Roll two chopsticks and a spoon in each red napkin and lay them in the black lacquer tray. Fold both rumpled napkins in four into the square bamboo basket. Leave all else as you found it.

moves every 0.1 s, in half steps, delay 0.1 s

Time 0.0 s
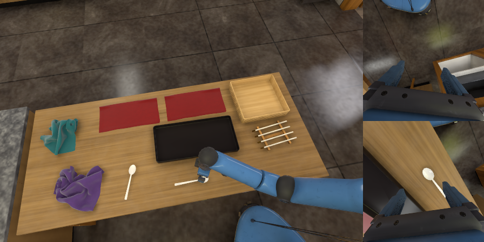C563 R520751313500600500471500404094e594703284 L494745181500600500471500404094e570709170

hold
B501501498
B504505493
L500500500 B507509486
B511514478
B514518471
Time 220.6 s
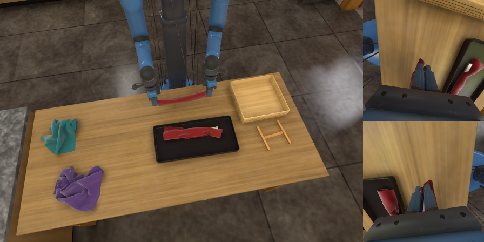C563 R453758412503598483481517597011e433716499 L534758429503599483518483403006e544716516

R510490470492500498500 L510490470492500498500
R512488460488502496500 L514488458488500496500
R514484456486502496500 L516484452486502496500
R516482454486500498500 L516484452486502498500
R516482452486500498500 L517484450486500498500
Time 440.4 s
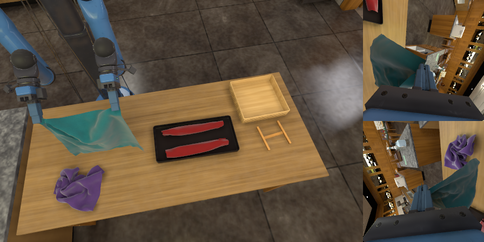C563 R360669339515553416491585552002e320703422 L432668352514553417509415447002e409706438

hold
hold
hold
hold
hold
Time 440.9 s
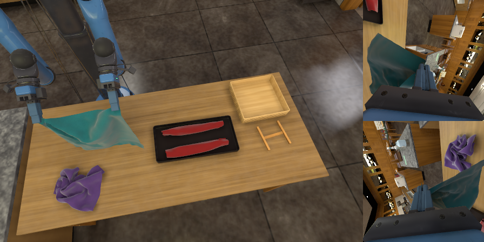C563 R360668339515553416491585552002e320703422 L432668352514553417509415447002e409706438

hold
hold
hold
hold
hold
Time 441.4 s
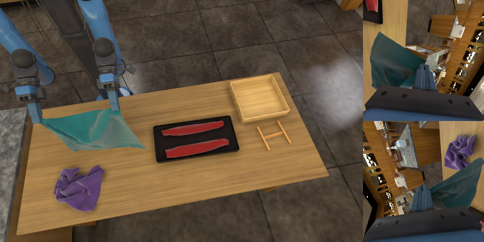C563 R360668339515553416491585552002e320703422 L432668352514553417509415447002e409706438

hold
hold
hold
hold
hold
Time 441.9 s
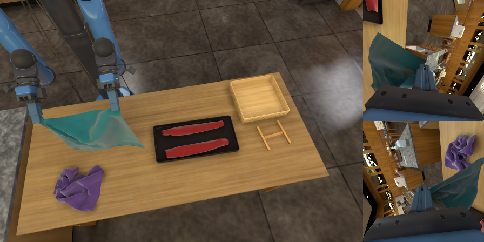C563 R360668339515553416491585552002e320703422 L432668352514553417509415447002e409706438

hold
hold
hold
hold
hold
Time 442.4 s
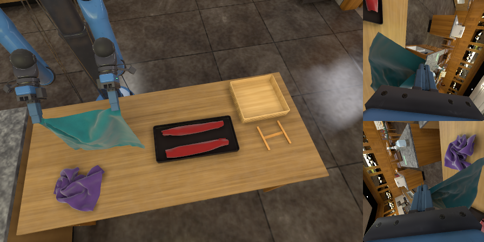C563 R360668339515553416491585552002e320703422 L432668352514553417509415447002e409706438

hold
hold
hold
hold
hold
hold
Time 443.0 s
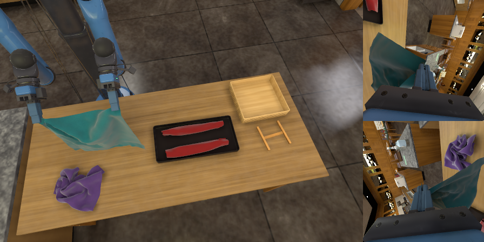C563 R360668339515553416491585552002e320703422 L432668352514553417509415447002e409706438

hold
hold
R500504498 L502504500
R498510498502500500500 L504508498
R496516496504500500500 L506516496502500502500
R496522494506500500500 L508522496506500502500
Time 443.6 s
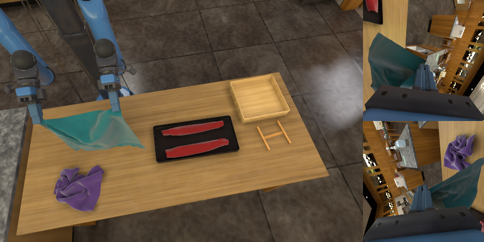C563 R360671338515554417491584553002e319703422 L432670351514554417509416447002e409707439

R496526492506500502500 L510526496506500500500
R494526492506500502500 L510526494506500500500
R494526492506500502500 L512526494506498502500
R496526492506500500500 L512526496506500502500
R496526492506500500500 L510526496506500500500
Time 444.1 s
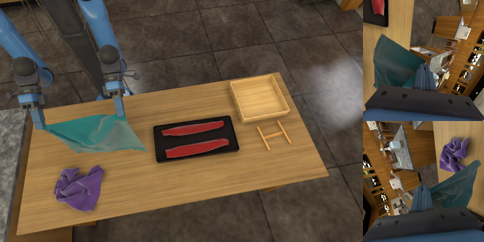C563 R359678336514559420490581558002e317704422 L435678350514559420510419442002e409707440

R494524494 L508524496504500500500
R496518496504500502500 L506518498504500500500
R498510498 L506510500
hold
L500500500
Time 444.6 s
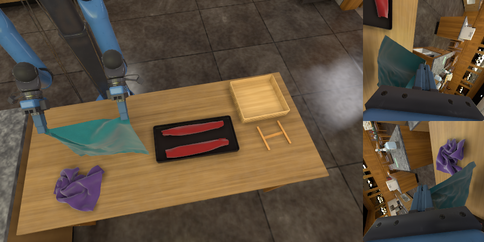C563 R358682335513562422489579561002e316705422 L437682349514561422510421439002e409708441

R500500500
hold
hold
L500500500
hold
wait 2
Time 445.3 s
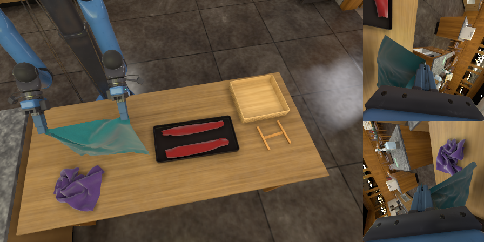C563 R358682335513561422489579561002e316705422 L437682349514561422510421440002e409708441

hold
hold
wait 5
R492502498 L494502498
R484506496502500500500 L488506496502500500500
R472512494 L480512496
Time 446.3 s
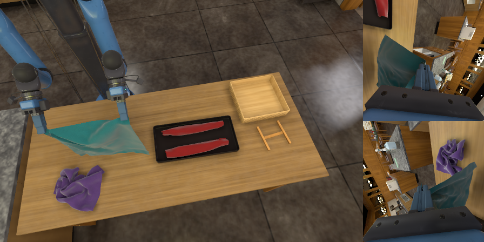C563 R356683334513562423489579561002e315705422 L436683348514562423510421439002e408708441

R466518496504500500500 L476518498504500502500
R470526508504500500500 L478526508504500502500
R478532522504500500500 L486530522504500500500
R488532536506500502500 L490530538506500500500
R492528546506500502500 L492528548506500502500
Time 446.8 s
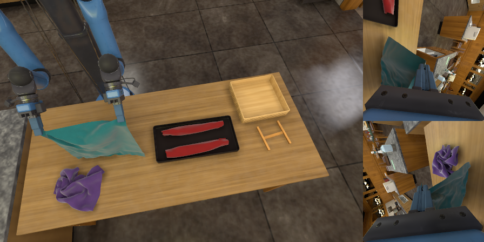C563 R349690338513565425489576564002e309709427 L431690352513565425511424436002e405711447

R493526552506500502500 L493528550506500502500
R491528552506500502500 L491528550508500502500
R492530548508500500500 L491530550508500500500
R492532546508500500500 L492532548508500500500
R492532546508500502500 L492532546506500502500
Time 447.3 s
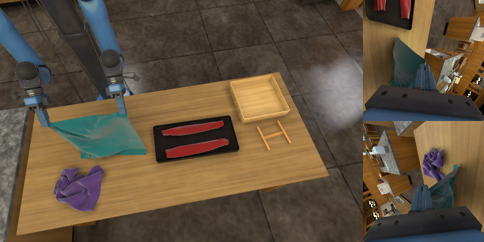C563 R347698351512570429488572569002e304713437 L429698366512570429512428431002e401714459

R492532548506500502500 L492532546506500502500
R492532548506500502500 L492534548508500502500
R492532546508500500500 L492534548508500502500
R494534546510500500500 L494534546508500500500
R494536546510500502500 L494534546510500500500
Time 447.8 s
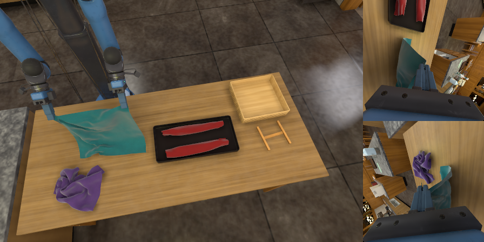C563 R345708364512574434488567573002e297716447 L427707379511574434513433427002e396717472

R492538546510500502500 L492536546512500502500
R492538544512500502500 L492538544512500502500
R494536544512500502500 L492536544510500502500
R494536546512500502500 L494536546512500502500
R492538546512500502500 L494538546512500502500
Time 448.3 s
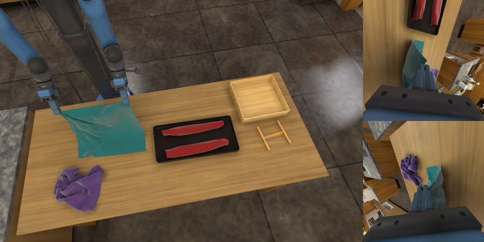C563 R343717375510580441486560579002e291717453 L425717390510580441514440421002e391717481

R492538546512500502500 L492538546512500502500
R492538544514500502500 L492538544514500502500
R492538544514498502500 L492538544514500502500
R494540544516500502500 L494540544514500502500
R494540542516500502500 L494540544516500502500
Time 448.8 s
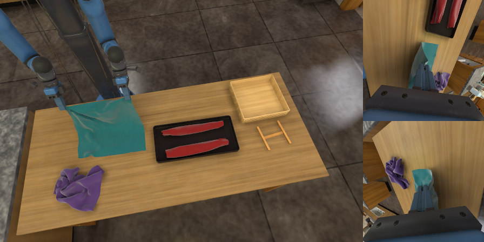C563 R341729389508588453485548587002e283717461 L422728403508588452515452414002e385715493

R494542542516500502500 L494542542516500502500
R494542544516500502500 L494542544516500502500
R492540544516500502500 L492540544516500502500
R492540544516500502500 L492540544516500502500
R494542542516500504500 L494542542516500502500
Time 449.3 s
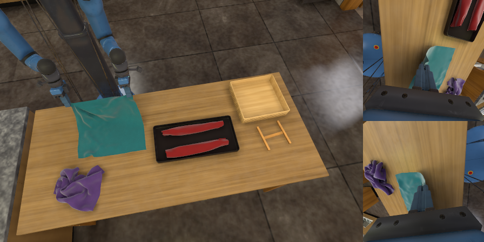C563 R339740401506594466484534593002e277716465 L420740415506594466516465407002e380713501

R494542542518500504500 L494544542518500504500
R494544540520500502500 L494544540520498504500
R494544540520500502500 L494544540520500502500
R494542538518500502500 L494540538518500502500
R494538536516500502500 L494538536516500502500
